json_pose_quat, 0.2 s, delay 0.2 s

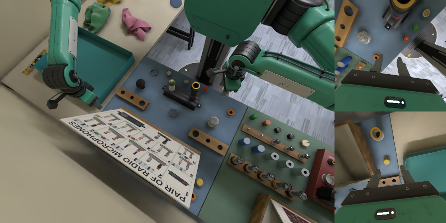R 707 -282 146, 1 -1 -100, -2 -100 1, 58. L 351 169 146, 0 0 -100, -86 -51 0, 40. Base. Camera 735 149 745, -26 -21 -94, -54 84 -4
{"right": {"position": [0.707, -0.282, 0.146], "rotation": [0.004, 1.000, -0.008, 0.004], "gripper": 0.058}, "left": {"position": [0.351, 0.169, 0.146], "rotation": [0.002, -0.868, 0.497, -0.001], "gripper": 0.040}, "base": [0.000, 0.000, 0.000]}

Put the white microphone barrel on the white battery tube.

{"right": {"position": [0.781, -0.266, 0.126], "rotation": [0.000, 0.999, -0.049, 0.003]}}
